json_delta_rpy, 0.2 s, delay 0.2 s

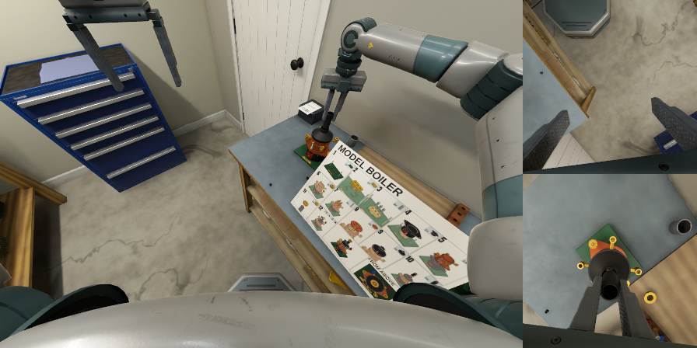R 718 -271 235, 0 0 -100, -21 -98 0, 25. L 567 276 443, 0 0 -100, -16 99 0, 128. Base. Camera 130 0 653, 59 0 -81, 0 -100 0

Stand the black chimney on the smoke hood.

{"right": {"position": {"x": 0.1, "y": 1.1, "z": -5.4}, "grip": 0.01}}
